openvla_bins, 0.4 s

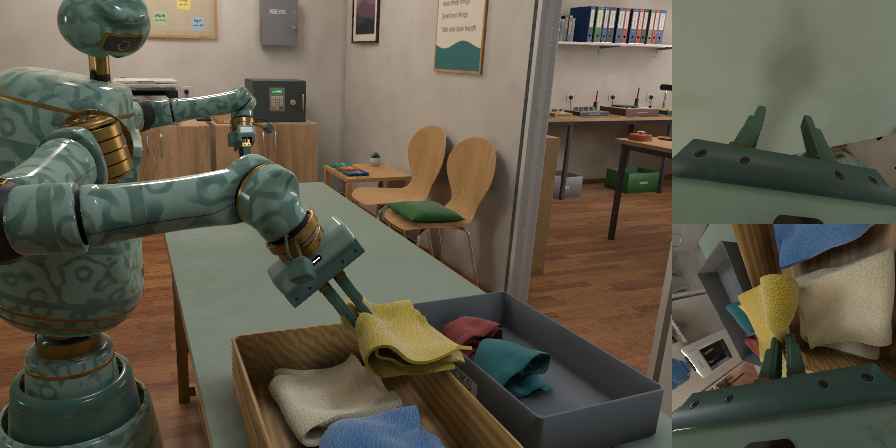R 28 117 784, 56 74 37, -78 63 -6, 8. L -258 -153 1742, 11 99 -12, 30 -14 -94, 50. Base. Camera 469, 2 -96 -28

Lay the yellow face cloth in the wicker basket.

106 145 125 124 124 139 11 128 128 128 128 128 128 117 128 128 128
